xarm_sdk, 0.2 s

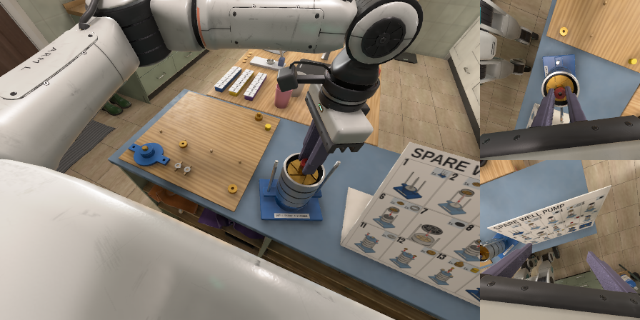R 360 -399 1202, 0 0 -100, -48 -88 0, 128. L 409 -18 1022, 0 0 -100, 90 44 0, 25. Base. Head 23 54. Camera 137 28 1359, 54 23 -81, 39 -92 0
right.set_servo_cartesian([360.2, -399.4, 1201.6, 180.0, 0.1, -28.5])
right.set_gripper_position(850)
left.set_servo_cartesian([409.4, -18.2, 1021.9, 180.0, 0.0, 116.3])
left.set_gripper_position(165)
base.move(0.0, 0.0, 0.0)
head.move(22.8, 54.4)

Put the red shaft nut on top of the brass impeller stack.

right.set_servo_cartesian([360.6, -399.4, 1201.5, 180.0, 0.1, -28.5])
left.set_servo_cartesian([410.2, -18.0, 1020.1, 179.9, 0.0, 116.3])
left.set_gripper_position(265)
base.move(0.0, -0.1, 0.0)
head.move(22.7, 54.3)
